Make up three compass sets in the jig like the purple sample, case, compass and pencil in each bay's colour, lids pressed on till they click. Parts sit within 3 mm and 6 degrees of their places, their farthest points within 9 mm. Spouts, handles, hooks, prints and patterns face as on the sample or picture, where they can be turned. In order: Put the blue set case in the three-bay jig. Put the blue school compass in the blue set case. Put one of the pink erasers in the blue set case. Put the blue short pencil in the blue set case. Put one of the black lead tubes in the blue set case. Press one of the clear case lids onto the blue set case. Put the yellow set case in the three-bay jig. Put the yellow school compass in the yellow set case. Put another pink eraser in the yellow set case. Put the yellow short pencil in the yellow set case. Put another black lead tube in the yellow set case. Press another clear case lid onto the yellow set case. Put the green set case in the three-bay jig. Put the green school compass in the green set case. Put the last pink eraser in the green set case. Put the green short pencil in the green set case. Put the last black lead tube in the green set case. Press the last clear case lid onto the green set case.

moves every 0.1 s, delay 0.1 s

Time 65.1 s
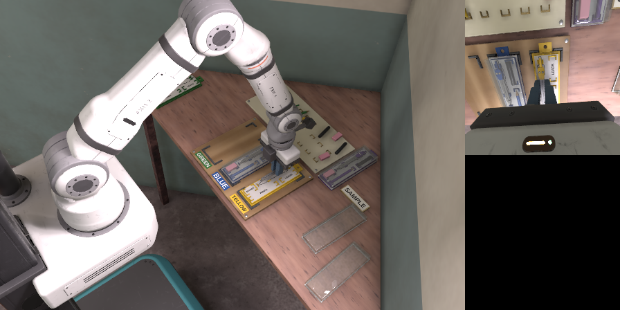C553 R529780445500600500557500418008e488640427

R499503500
R499506500
R499507500
R500506500
R500505500
R500504500
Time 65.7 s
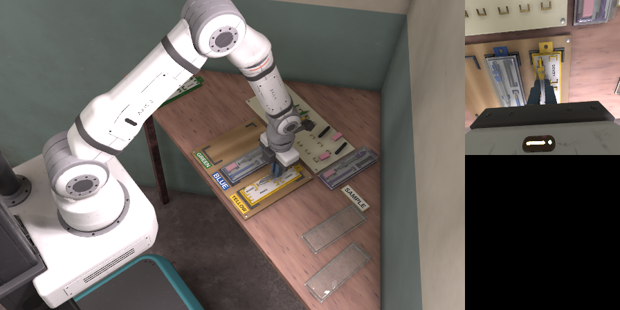C553 R529783445500600500557500418008e489642428

hold
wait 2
R500500500500500500510
R500500500500500500505
hold
hold
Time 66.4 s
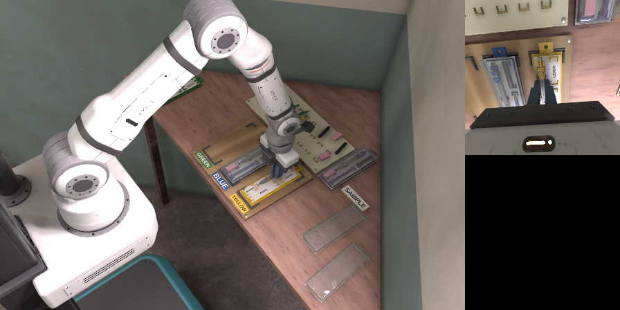C553 R529784445500600500557500418010e490643428

R500497500
R500493500
R501488500
R503483501
R511482505500501500500
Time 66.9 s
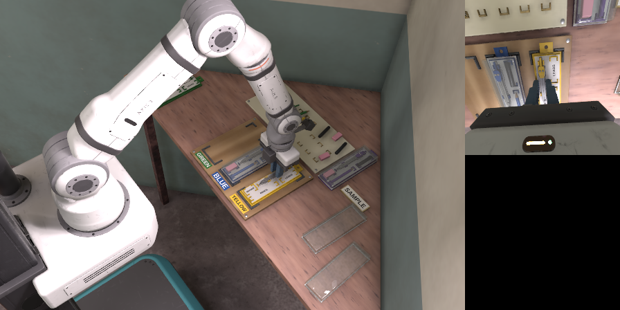C553 R529781445500600500557500418013e488641427

R522485511500502500500
R534491517500503500512
R544497522500503500500
R550501524500503500500
R550505525500504500500
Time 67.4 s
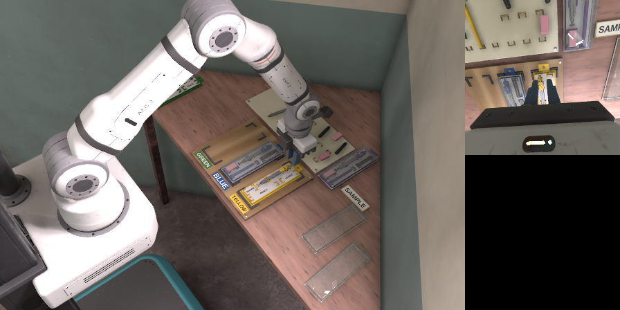C553 R542775452500600500554500416021e490643429

R545508522500504500500
R537511518
R526511512501502499500
R515509507
R506505503
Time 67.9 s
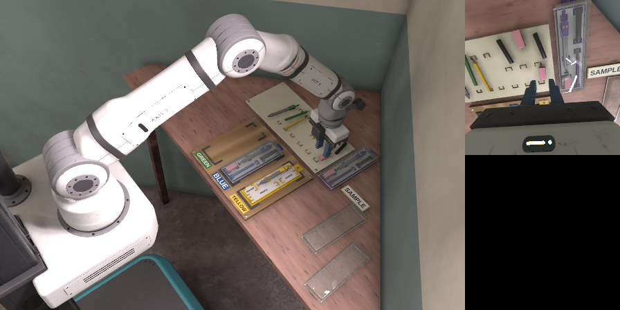C553 R563779462499600500550500413025e499660433

R502502501
hold
R500500500
hold
hold
R500504500
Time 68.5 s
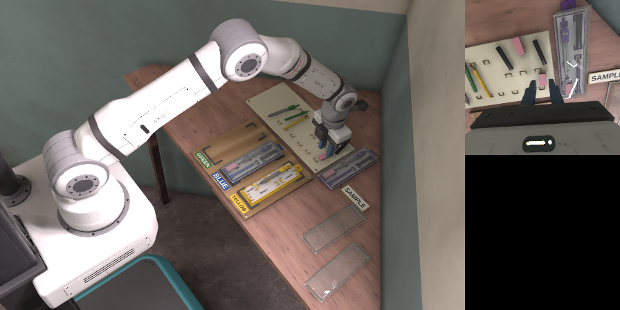C553 R565781463500600500549500413025e500662434

R500508500
R500512499
R500513499
R499510499
R500506500
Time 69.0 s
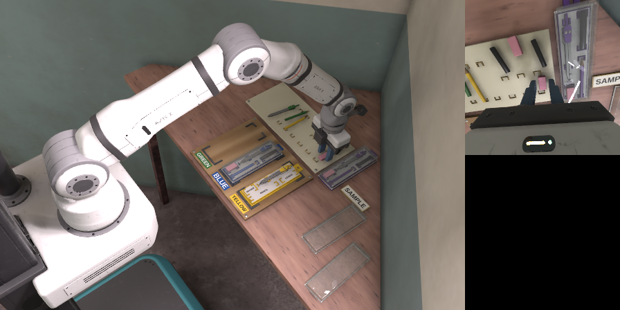C553 R565786463500600500549500413025e501665434

hold
R500501500
hold
R499500500500500500486
hold
hold
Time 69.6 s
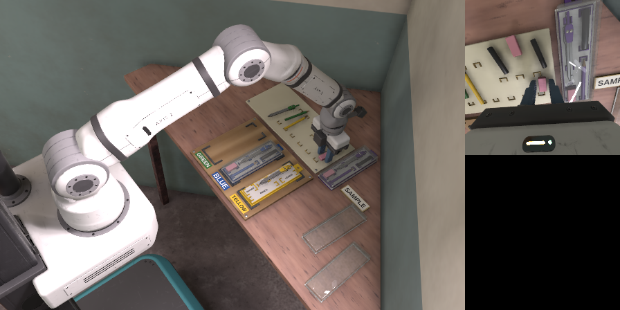C553 R565787463500600500549500413022e502666434

hold
hold
hold
R500499500500500500495
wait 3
R500494500
R500487499
R498480498
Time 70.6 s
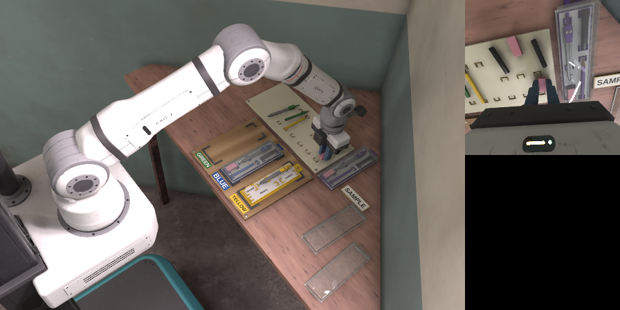C553 R565785463500600500549500413015e501666434

R494476497
R484477492500499501500
R473483485
R462490478499498500500
R455496475499498500500
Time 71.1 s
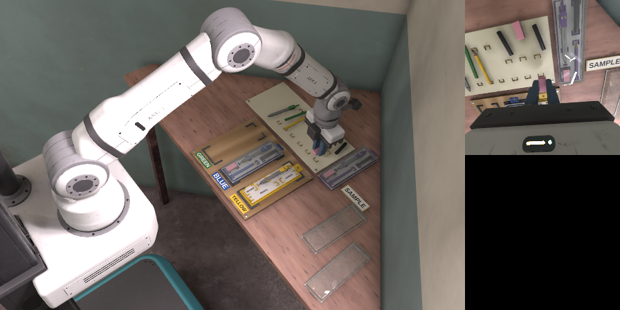C553 R557775458500600501550500414015e497654431

R451499473500498500500
R451500473500498501500
R451499472500497501500
R451499473
R452501473500498500500
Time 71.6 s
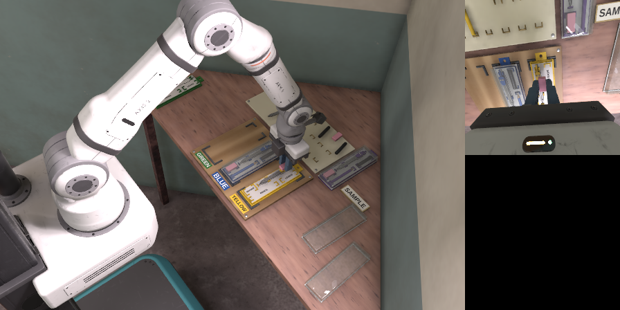C553 R532775444500600500554500416015e487639426

R454504474500498500500
R461507478500498500500
R470509483
R481508490499499501500
R490506495
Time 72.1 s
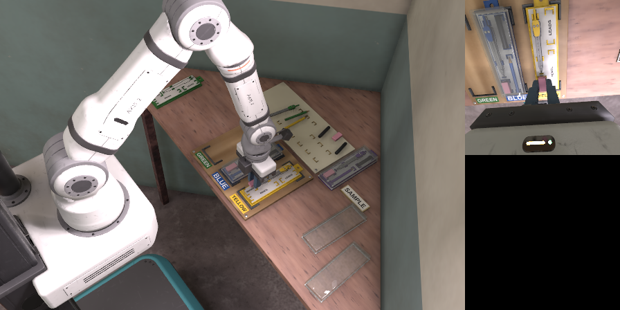C553 R512778433500600501557500418015e482632421

R496503498
hold
hold
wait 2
R500504500
R500507499
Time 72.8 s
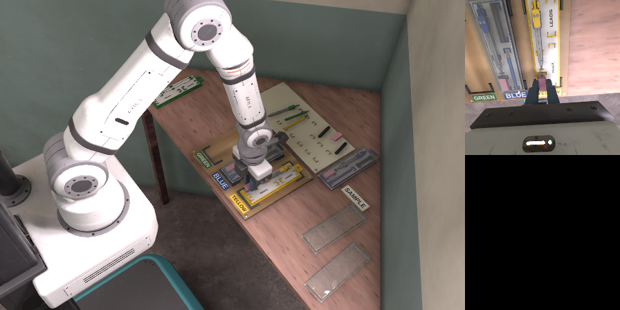C553 R511779432500600500557500418015e483633422

R500508499
R500506500
R499504500
R500503500
R500502500
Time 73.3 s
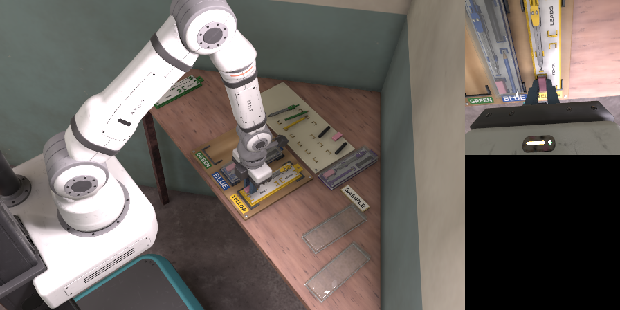C553 R510783432500600500557500418015e485635423

hold
hold
hold
R500500500500500500510
R500500500500500500505
hold
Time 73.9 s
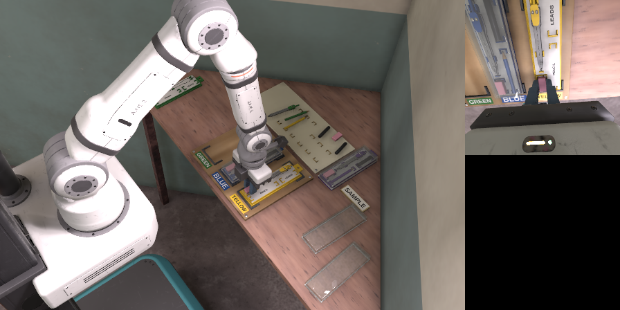C553 R510783432500600500557500418017e485636423

hold
R500497500
R500493500
R500488501
R501484502
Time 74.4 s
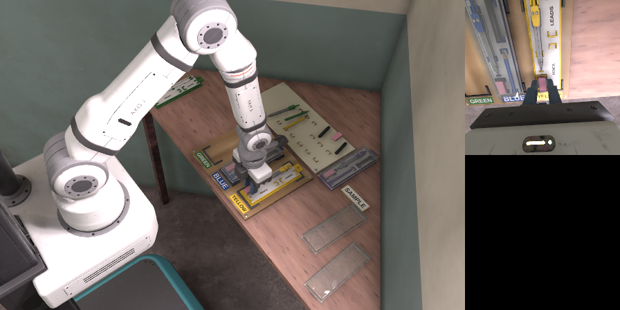C553 R511782432500600500557500418020e484635422

R506484510
R513487521
R519492533500500500493
R524496541
R527499546
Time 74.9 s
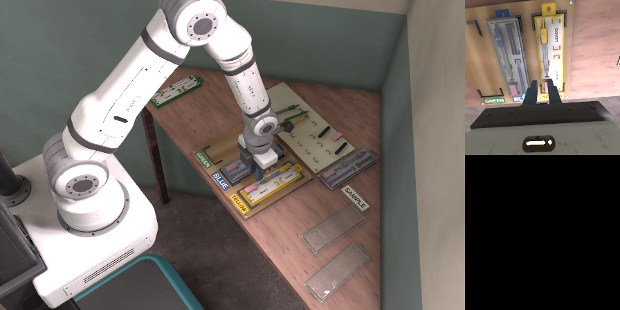C553 R515775440500600500557500418020e480632425

R529500548
R529501549
R528500549
R528500548
R528500548
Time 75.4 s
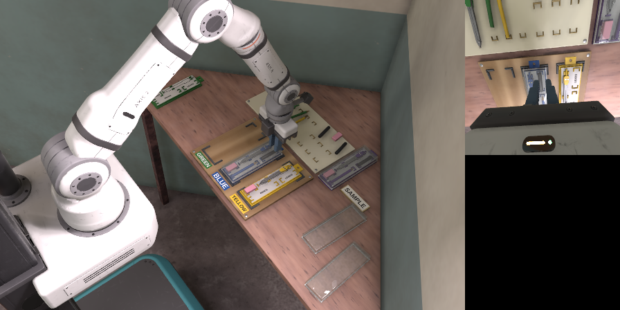C553 R530775465499600499557500418013e483641437

R528502548
R528505547
R525508542
R521511534
R514511524
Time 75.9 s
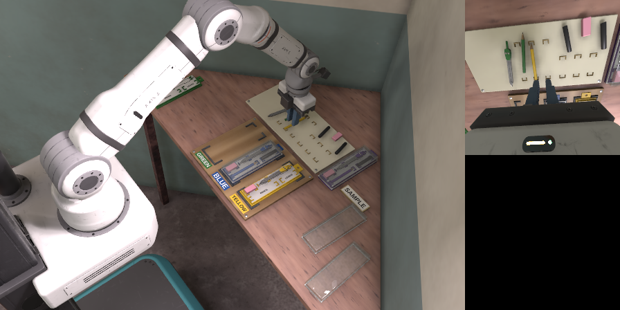C553 R544777490499600499557500418013e488657448

R508509514
R504505506
R501502502
hold
hold
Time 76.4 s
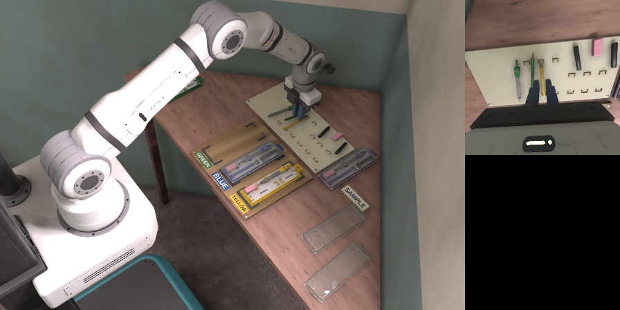C553 R548781497500600500557500418013e490665452

R500500499
hold
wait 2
R500504499
R500509499
R500513499
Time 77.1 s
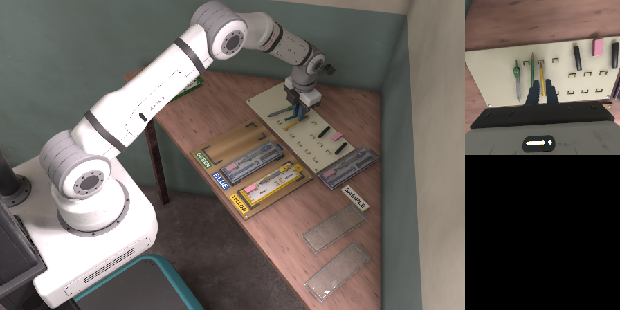C553 R548782497500600500557500418013e490665452

R500514500
R500511500
R500507500
hold
hold
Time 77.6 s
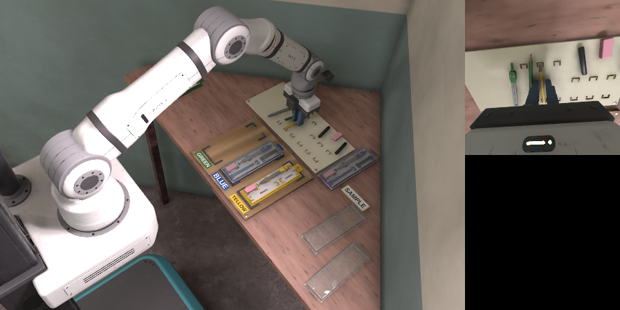C553 R548787497500600500557500418013e491669453

R500500500500500500487
hold
hold
hold
hold
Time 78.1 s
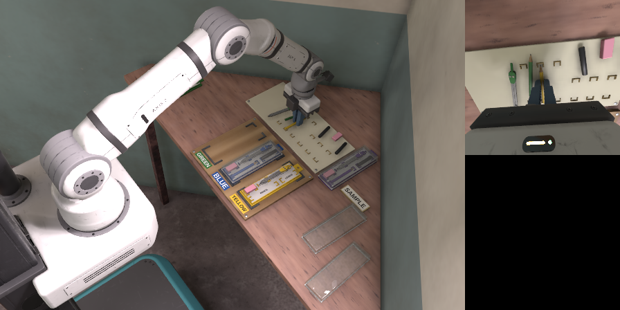C553 R548787497500600500557500418006e492670453

hold
R500493499
R499486499
R499478498
R497475495
R494476485
R489482473
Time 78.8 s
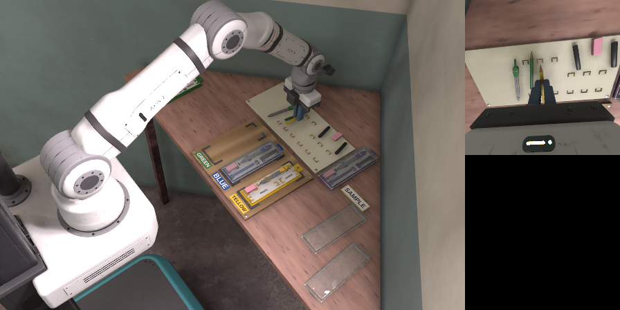C553 R548780496500600500557500418006e490663452

R484490462
R480496455
R479499451
R478499451
R478499451
